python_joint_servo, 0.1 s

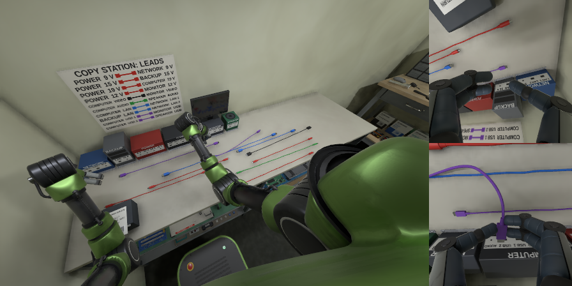R joints -12 29 89 -45 -111 -97, 639 -177 939, 14 0 -99, -5 100 -1, 9, tips 0 -12 128, 12 13 130, -12 14 130. L joints 11 18 124 -22 -103 -135, 560 333 1030, 26 -14 -95, 46 89 0, 25, tips 0 22 130, 12 -20 131, -12 -20 131. Torso joints 600. Base. Head -24 50. Camera 105 -26 1601, 58 -26 -77, -41 -91 0
right.servo_j([-0.210, 0.505, 1.561, -0.777, -1.935, -1.700])
right.gripper.move(0.009)
right.move_thumb(0.000, -0.012, 0.128)
right.move_index(0.012, 0.013, 0.130)
right.move_middle(-0.012, 0.014, 0.130)
left.servo_j([0.197, 0.319, 2.166, -0.376, -1.797, -2.354])
left.gripper.move(0.025)
left.move_thumb(0.000, 0.022, 0.130)
left.move_index(0.012, -0.020, 0.131)
left.move_middle(-0.012, -0.020, 0.131)
torso.move(0.600)
base.move(0.000, 0.000, 0.000)
head.move(-0.419, 0.874)

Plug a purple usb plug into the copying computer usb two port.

right.servo_j([-0.207, 0.504, 1.563, -0.774, -1.934, -1.701])
right.gripper.move(0.000)
right.move_thumb(0.000, -0.006, 0.124)
right.move_index(0.012, 0.008, 0.127)
right.move_middle(-0.012, 0.007, 0.127)
left.servo_j([0.192, 0.319, 2.168, -0.380, -1.799, -2.353])
left.move_index(0.012, -0.021, 0.131)
left.move_middle(-0.012, -0.021, 0.131)
base.move(0.000, 0.010, -0.001)
